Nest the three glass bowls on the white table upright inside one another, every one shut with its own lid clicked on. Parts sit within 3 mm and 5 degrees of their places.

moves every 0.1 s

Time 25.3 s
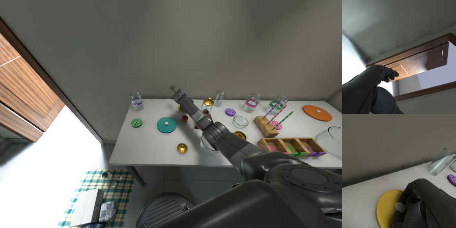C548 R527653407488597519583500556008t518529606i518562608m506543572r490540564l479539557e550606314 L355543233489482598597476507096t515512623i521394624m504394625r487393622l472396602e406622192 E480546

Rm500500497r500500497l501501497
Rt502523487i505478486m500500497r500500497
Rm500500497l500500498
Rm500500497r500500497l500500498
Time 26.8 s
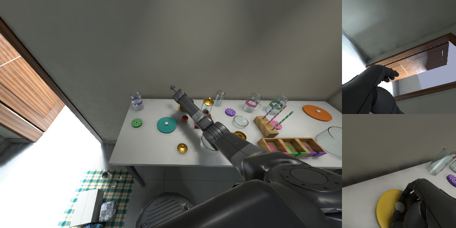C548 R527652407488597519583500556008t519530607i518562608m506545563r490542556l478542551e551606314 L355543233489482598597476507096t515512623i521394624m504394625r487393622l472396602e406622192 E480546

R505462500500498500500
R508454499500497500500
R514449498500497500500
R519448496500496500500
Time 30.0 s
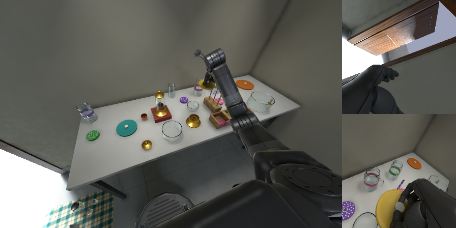C548 R555597400485597517573500568008t519530607i518562608m506545562r490543556l478542551e577594318 L355543233489482598597476507096t515512623i521394624m504394625r487393622l472396602e406622192 E480546

hold
hold
R498510501
R493522503
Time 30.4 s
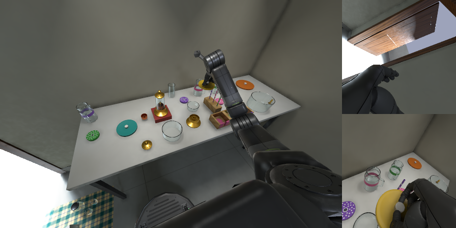C548 R555599401485597517573500568008t519530607i518562608m506545562r490543556l478542551e576594318 L354543233489482598597477507096t515512623i521394624m504394625r487393622l472396602e406622192 E480546

R488537505
R486545506
R485551506
R485552507
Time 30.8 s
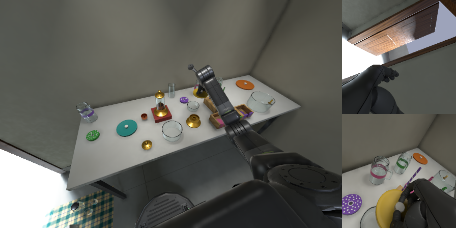C548 R549618403485597516573500568008t519530607i518562608m506545562r490543556l478542551e573601314 L355543233489482598597476507096t515512623i521394624m504394625r487393622l472396602e406622191 E480546

R484551507
R484551506
R488542505e492509495
R492533504
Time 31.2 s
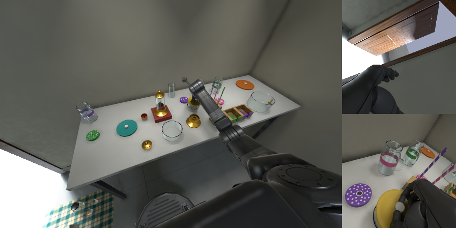C548 R543637405485597516573500568008t519530607i518562608m506545562r490543556l478542551e568607311 L355543233489482598597476507096t515512623i521394624m504394625r487393622l472396602e406622191 E480546

R497522502t500522487i505477485
R498516500
R500513500
R500512501
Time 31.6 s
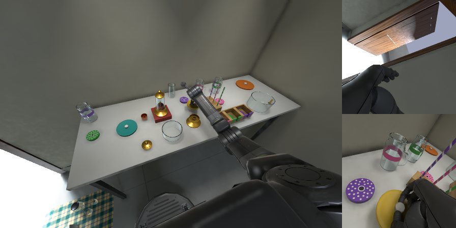C548 R543644405485597517574500568008t517530607i518562609m506545562r490543556l478542551e567609310 L355543233489482598597476507096t515512623i521394624m504394625r487393622l472396602e406622191 E480546

R501508501
R500503500
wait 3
R501502500
R501504500
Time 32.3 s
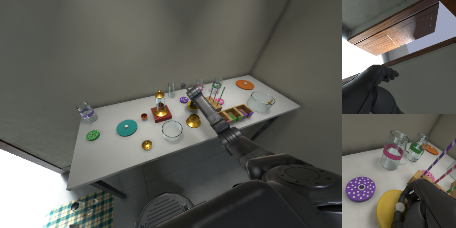C548 R543645406485597517573500568008t517530607i518562609m506545562r490543556l478542551e567609310 L355543233489482598597476507096t515512623i521394624m504394625r487393622l472396602e406622192 E480546

R501507500
R501510500
R501513500
R501516500
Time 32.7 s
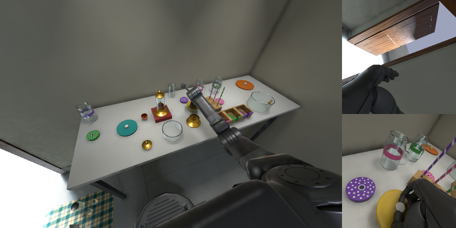C547 R543645406485597518573499568008t517530607i518562609m506545562r490543556l478542551e567609310 L355543233489482598597476507096t515512623i521394624m504394625r487393622l472396602e406622192 E480546

R501518500
R501520500t503522487
R501521500
R501522500
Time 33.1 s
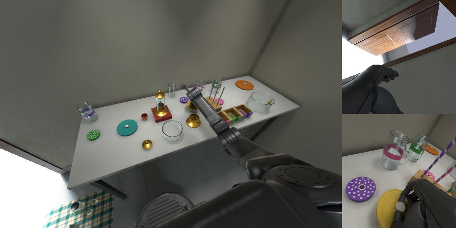C547 R543646407485597519573499568009t517530606i518563607m506545562r490543556l478542551e566609311 L355543234489482598597476507096t515512623i521394624m504394625r487393622l472396602e406622193 E480546

R501522500
hold
hold
R501502502498500500500
R500499501
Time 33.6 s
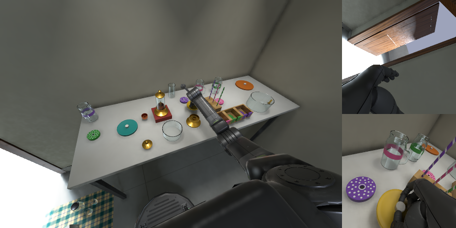C547 R543646408485597519573499568009t517531605i518563607m506545562r490543556l478542551e566609312 L355543234489482598597476507096t515512623i521394624m504394625r487393622l472396602e406622194 E480546

R496486500498498500500
R489469498499495500500
R480453499500491500500
R472451498500488500500
